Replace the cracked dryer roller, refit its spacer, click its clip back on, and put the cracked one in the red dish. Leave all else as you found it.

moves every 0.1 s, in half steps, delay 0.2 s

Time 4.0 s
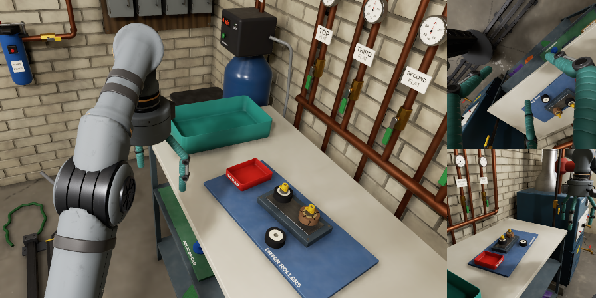C536 R469627385501600500457500590128e462585336

hold
R500496500
R500488500e500488500
R500478500e500472497
R500464500e500464500
R501454501e500464506
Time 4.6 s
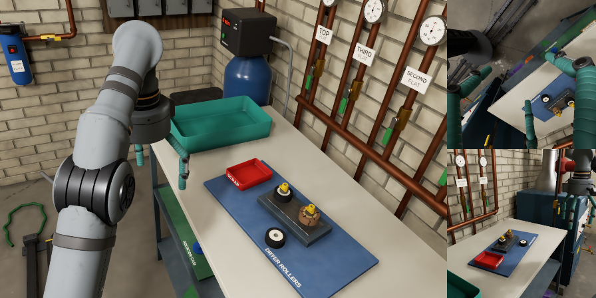C536 R469625385501600500457500590128e462584336

R501448501e500462506
R500448500e498460504
R499450501e499458501
R499452501e500456500
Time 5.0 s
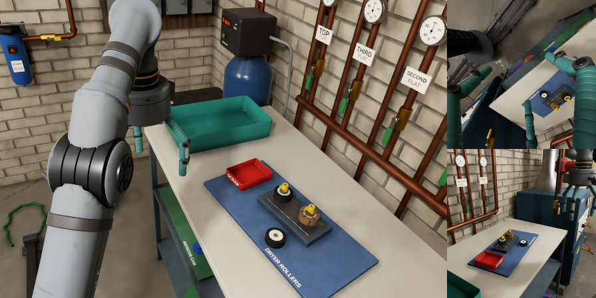C536 R469613385501600501457499590128e462574337

R500454500e500454497
R501456501e500454497
R500454503e500456500
R499456501e499456499
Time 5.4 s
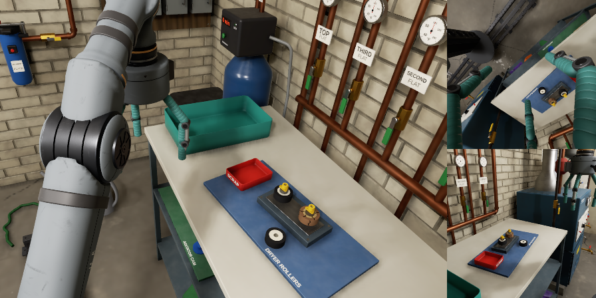C536 R469604385501600501457499590128e462566337

R499456501e500454497
R501454501e500454497
R501452501e500454497
R500454500e500454497
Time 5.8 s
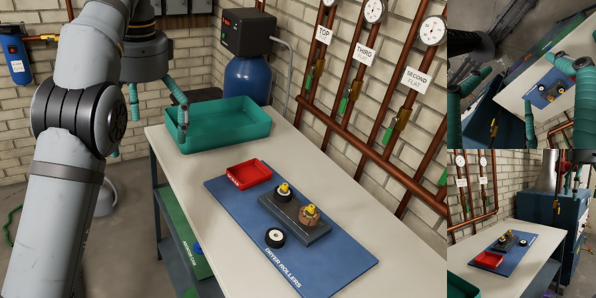C536 R469594385501600501457500590128e462557337

R499456501e500454497
R500460503e500454497
R501468501e503450492
R500480500e503466492
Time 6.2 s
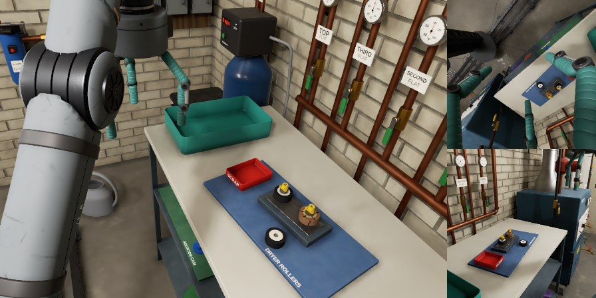C536 R469585385501600501457500590128e462546337

Re500486497
hold
hold
R500498500
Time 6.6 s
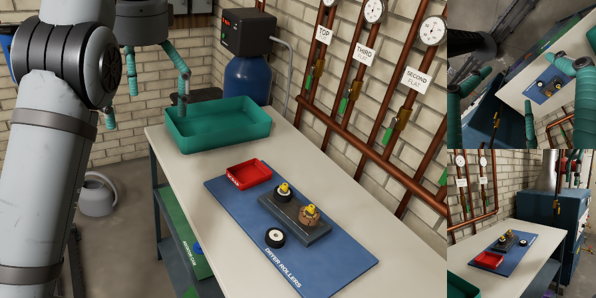C536 R469581385501600500457500590128e462539336

hold
hold
B500505500
B500513499
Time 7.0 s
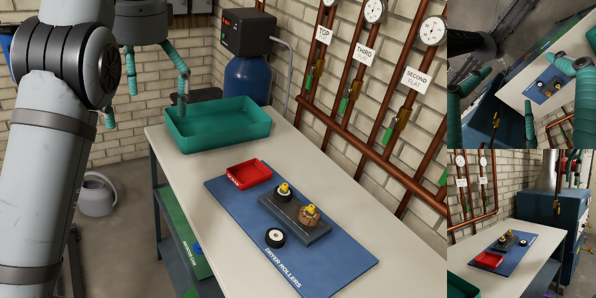C536 R469581385501600500457500590128e462540336

B500523499
B500532498
B500541498
B499548497
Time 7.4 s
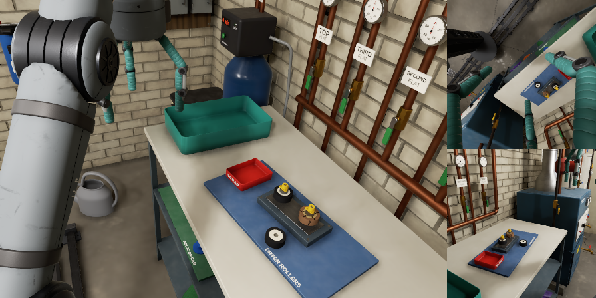C536 R466581391500600501457499590128e460539341

B499554497
B500559497
B499564496
B498567496
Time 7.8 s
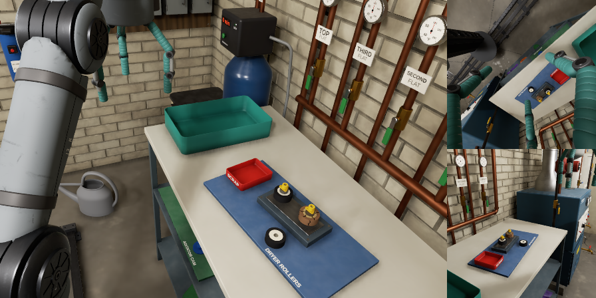C536 R457581414501600501458500591128e449539365

B499568496
B499568496
B498567496
B498565497
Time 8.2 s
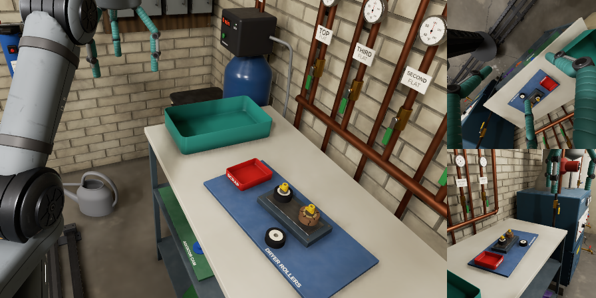C536 R447581437501600501459500591128e440540385

B498562497
B498557497
B498550497
B498543497
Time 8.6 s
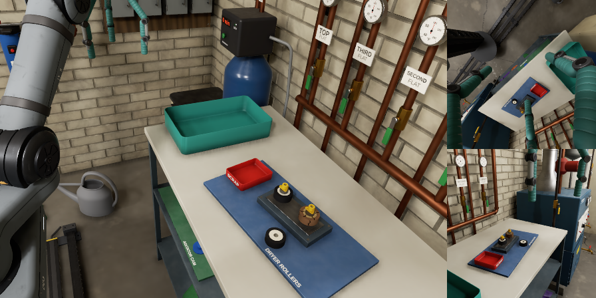C536 R436581462501600500460500592128e429540410

B498535498
B499527499
B500518499
B499509499
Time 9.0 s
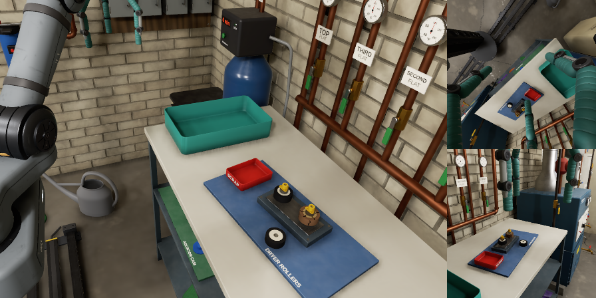C536 R429581478501600500461500592128e421540428

hold
hold
hold
hold
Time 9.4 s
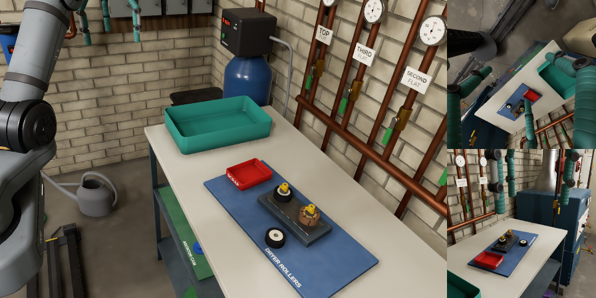C536 R428581481501600500461500592128e419540432

hold
hold
hold
hold
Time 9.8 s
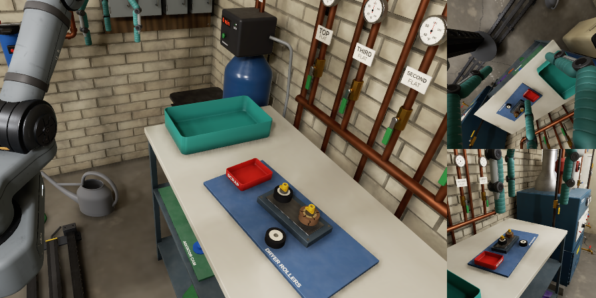C536 R428581481501600500461500592128e419540432

hold
R517506492500500500460
R539512480500502497460
R563520468501504499460
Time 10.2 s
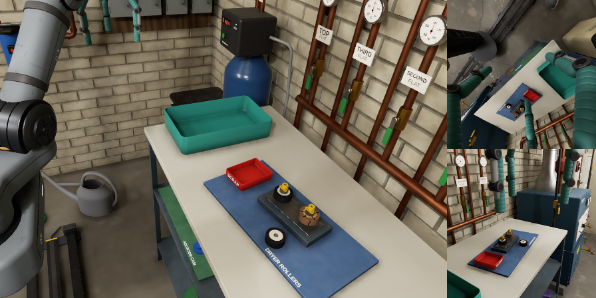C536 R428581481501600500461500592128e419539432

R581524463503506497460
R591528459503506497460
R592530458503504497460
R592530455504504496460e544480448
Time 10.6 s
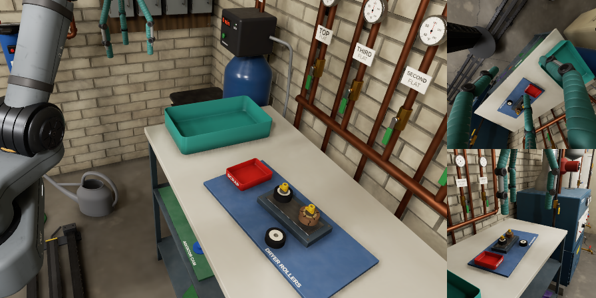C536 R443586474503600501464500593099e425532421

R592530455503506494460
R594532457502506496467
R592532458502506496500
R592532458502506496500
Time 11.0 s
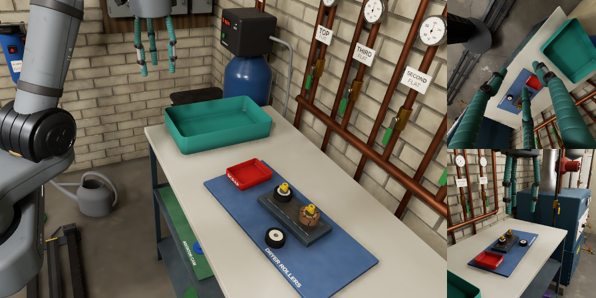C536 R463593464505600503467499595063e434528410

R592532455502506496500
R592534455503504497500
R591536456504504496500
R592536458503506494500
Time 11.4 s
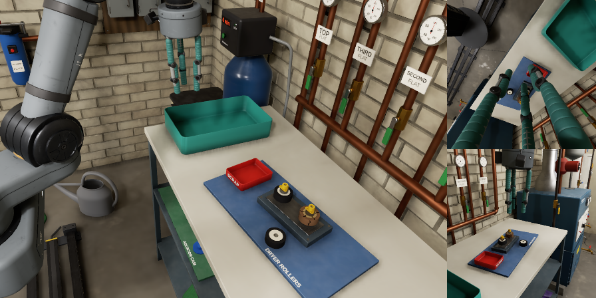C536 R486601454508600504472498596044e446528403

R589536458502506496500
R589536458502506496500
R592538458503504494500
R591540456503506494500
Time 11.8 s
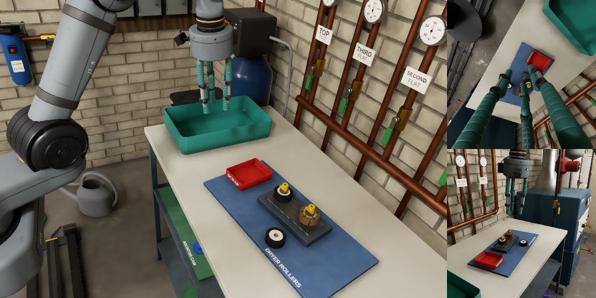C536 R504609445510599505475498597044e454529400

R589540458503506494500
R588540459503504494500
R588542459503504494500
R588546459502506496500
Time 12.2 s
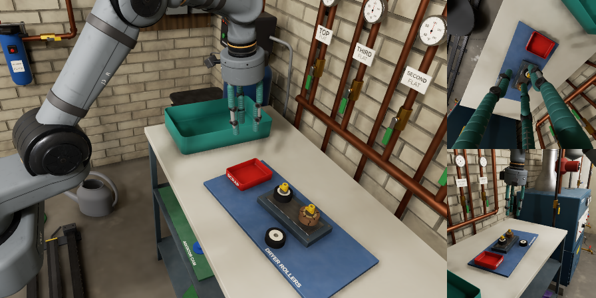C536 R523617436514599506479497598044e466534397

R588548459503506497500
R586550461504506496500
R586550461503506494500
R582554462503506494500
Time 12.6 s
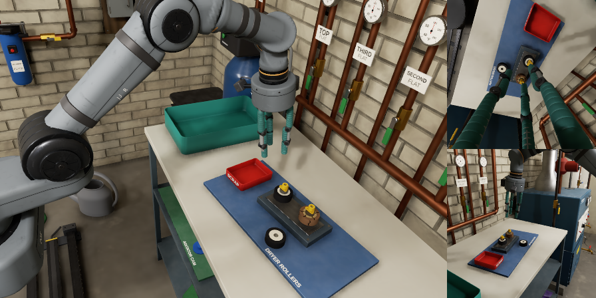C536 R543628427516598507483495598044e479542394

R579556465503504494500
R573556467503504494500
R565552473
R547540480
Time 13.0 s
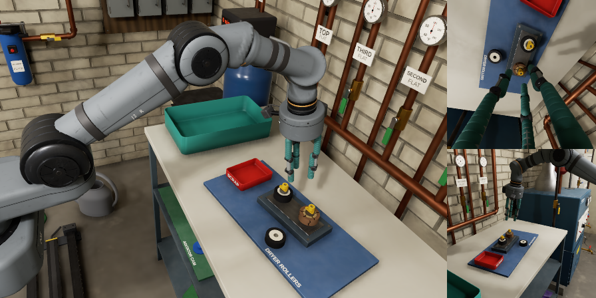C536 R560640419519598508487494599044e492554390

R529528490
R513514496
hold
R501498501
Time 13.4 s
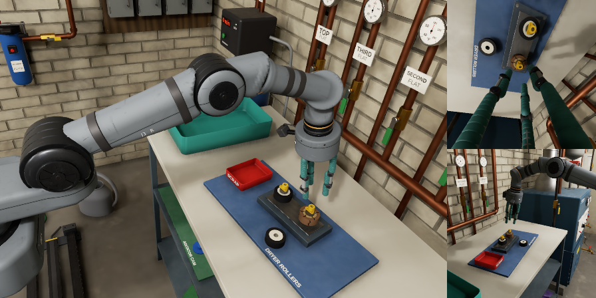C536 R569648414520598509487494599044e500566387

hold
hold
R503518503500500500485
R506538503
R508558503
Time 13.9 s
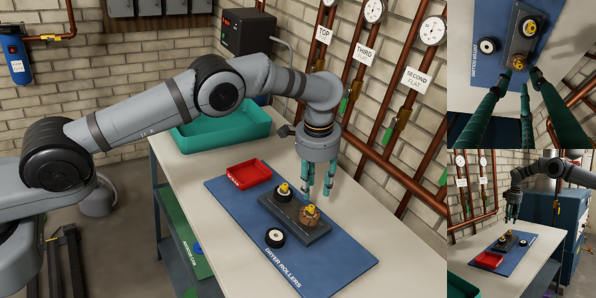C536 R569648415520598509487494599044e500567387

R510564502
R507552502
R503532500500500497500
R500514500
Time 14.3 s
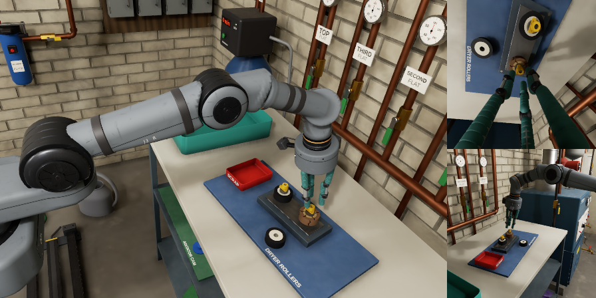C536 R571659415520598508487494599029e503575387

hold
hold
R500500500500500500471
hold
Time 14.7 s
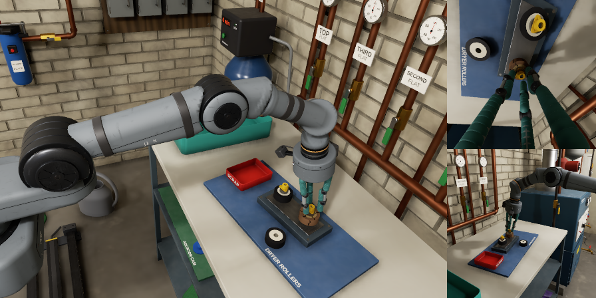C536 R571663415521597509487494599029e503577388

hold
hold
hold
hold
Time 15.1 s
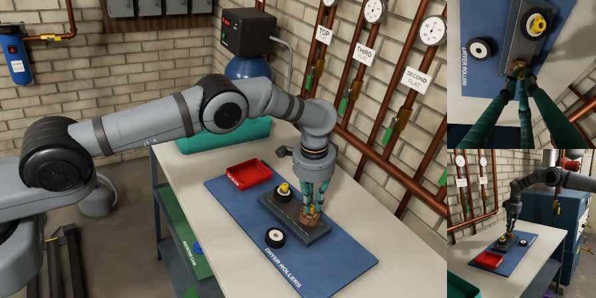C536 R571663415521597508487494599017e503576388

hold
hold
hold
hold
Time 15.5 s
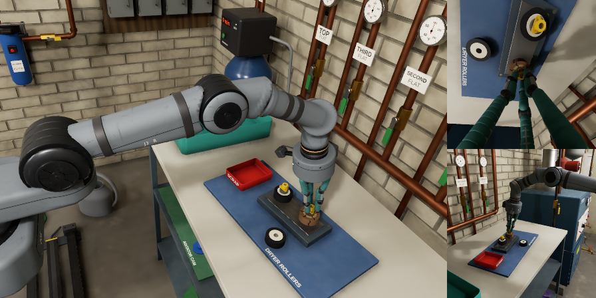C536 R571663415521597508487494599015e503577388

R503494500
R501488501
R501480501
R501472501
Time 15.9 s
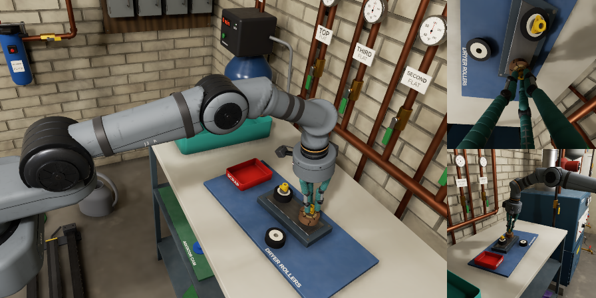C536 R571663415520598508487494599015e503577388

R503462500
R500456500
R496486498
R500506500
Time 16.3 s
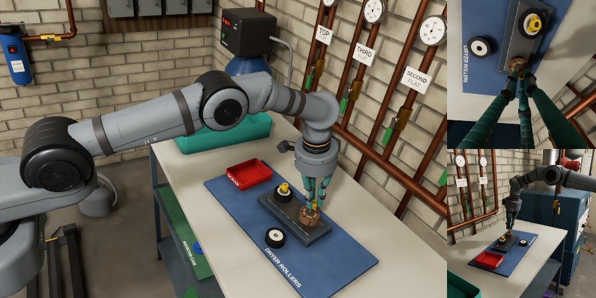C536 R572658415522597509487494599015e502575388

hold
hold
hold
hold
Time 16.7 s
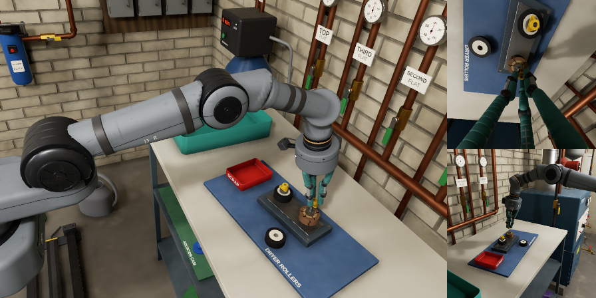C536 R572657415521597508487494599015e502573388

R499504501
hold
R500500500
hold
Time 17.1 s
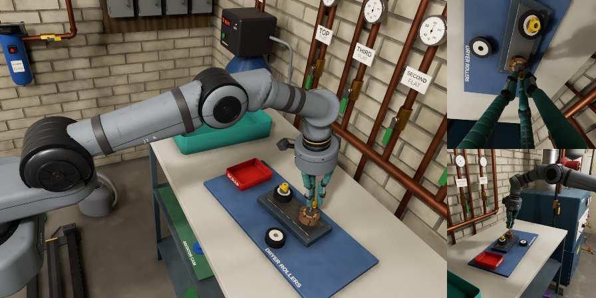C536 R571658415521597508487494599015e502573388

hold
hold
R493502484
R489506464
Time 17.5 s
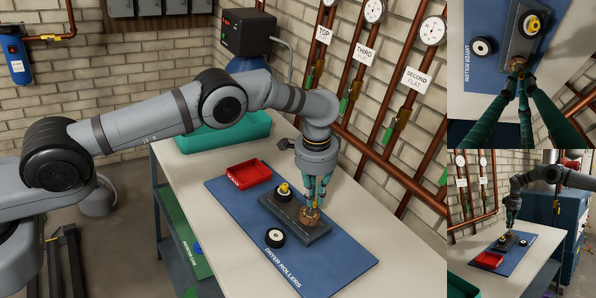C536 R571658415521597509487494599015e502574388

R484518441
R477532426
R475544417
R473548416
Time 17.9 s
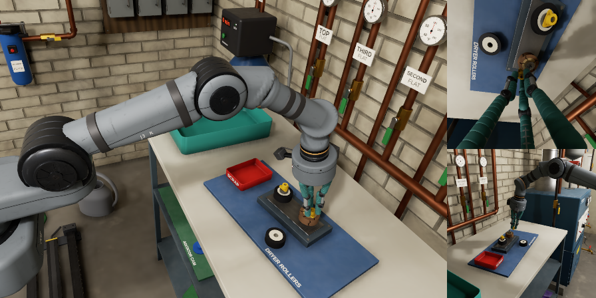C536 R568662404521597509487494599015e501565382

R475554420
R478556430
R485554449
R490550471
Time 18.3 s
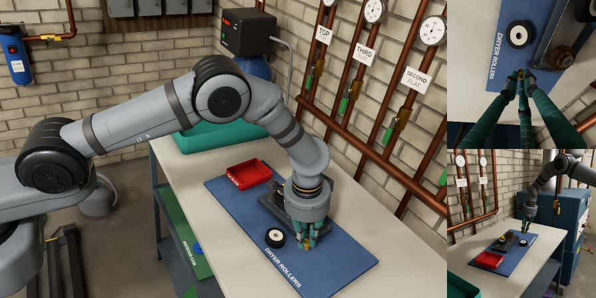C536 R563672388521597509487494599015e502563374

R496536490
R497520497
R500508500
hold
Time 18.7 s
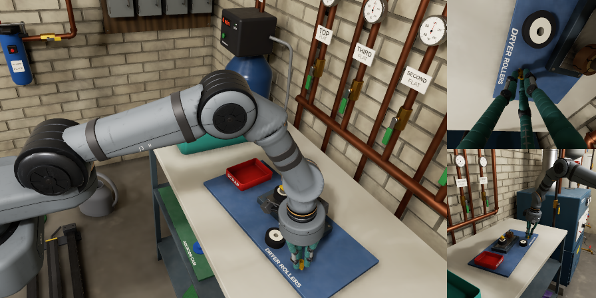C536 R562681383521597509487494599015e505567370

hold
R500502500500500500512
hold
hold
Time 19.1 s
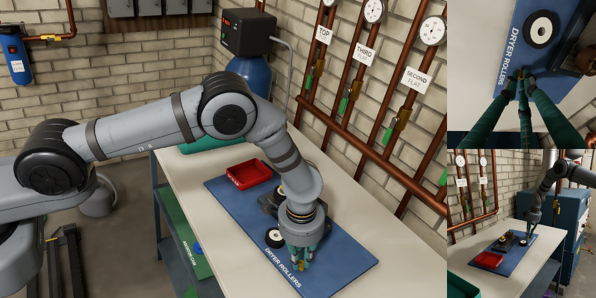C536 R561682383521597508487494599016e505568370

hold
R500492500501500501540
R501476501501500501540
R505456514500500500537
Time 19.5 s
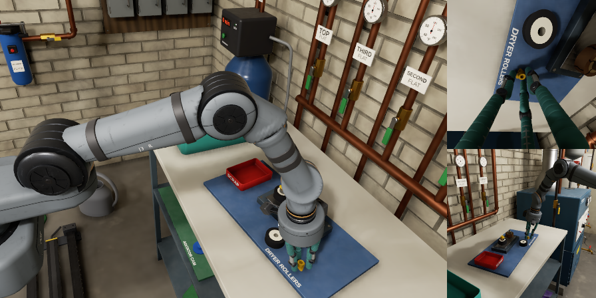C536 R561682383521597509487494599028e505568370

R510442537
R518438560
R523440574
R524448582
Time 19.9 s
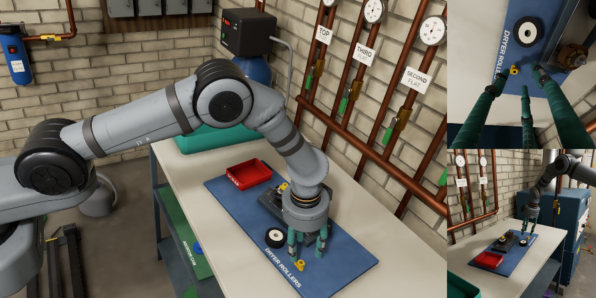C536 R563671388521597509487494599060e503563372

R527456584
R524474582
R521496573
R517522553
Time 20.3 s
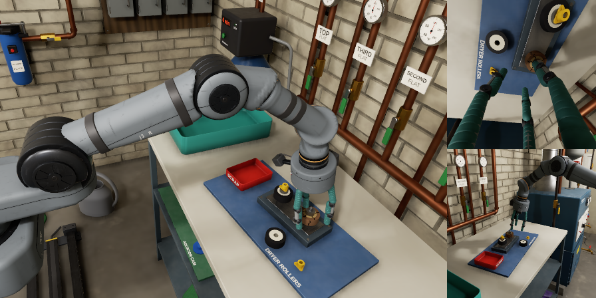C536 R569660408520598508488494599068e502567384

R512544527
R505548509
R503536500
R501520501
